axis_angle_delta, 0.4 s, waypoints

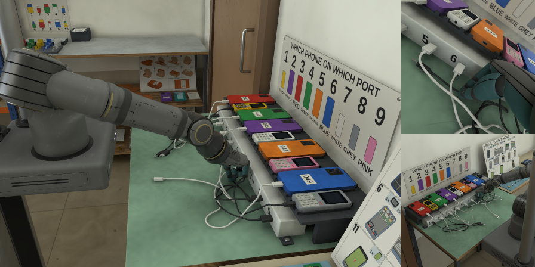R 487 -107 13, 0 26 -97, 100 -1 0, 0, tips 14 35 106, 14 43 106, 6 37 62. Base. Camera 297 -776 502, 14 88 -46, 99 -15 1

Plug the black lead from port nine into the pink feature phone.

position: -0.3 -2.2 -0.2; rotation: 0.42 0.28 -0.86 0.7; thumb: 0.0 1.1 -0.4; index: 0.2 -1.0 -0.3; middle: 0.0 0.0 -0.4
base: 0.0 0.0 0.0
